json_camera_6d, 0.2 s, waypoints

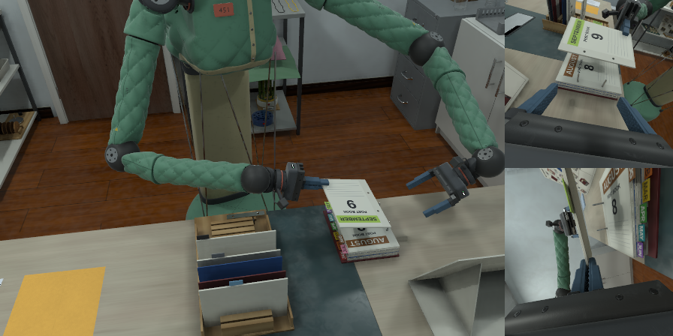R 215 48 1339, 99 7 12, -13 81 58, 3. L 484 89 1295, -82 51 27, -12 -61 78, 110. Base. Camera 1012, -3 -79 -62
{"right": {"position": [0.215, 0.048, 1.339], "rotation": [0.055, 0.588, -0.807, -0.131, 0.805, 0.578], "gripper": 0.003}, "left": {"position": [0.484, 0.089, 1.295], "rotation": [-0.564, -0.606, -0.561, -0.120, -0.612, 0.781], "gripper": 0.110}, "base": [0.000, 0.000, 0.000]}

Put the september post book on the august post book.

{"right": {"position": [0.238, 0.068, 1.358], "rotation": [0.033, 0.606, -0.795, -0.114, 0.792, 0.599], "gripper": 0.000}, "left": {"position": [0.483, 0.089, 1.295], "rotation": [-0.565, -0.605, -0.561, -0.120, -0.613, 0.781], "gripper": 0.110}, "base": [-0.001, 0.000, 0.001]}
